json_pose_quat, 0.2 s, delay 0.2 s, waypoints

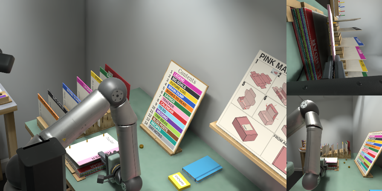R 165 -358 63, 99 1 -14, 14 0 99, 2. Camera -1069 356 1282, 68 -49 -54, -56 -83 6
{"arm": {"position": [0.165, -0.358, 0.063], "rotation": [0.463, 0.530, 0.536, 0.467], "gripper": 0.002}}

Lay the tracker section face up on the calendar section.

{"arm": {"position": [0.165, -0.357, 0.063], "rotation": [0.461, 0.532, 0.537, 0.465], "gripper": 0.040}}
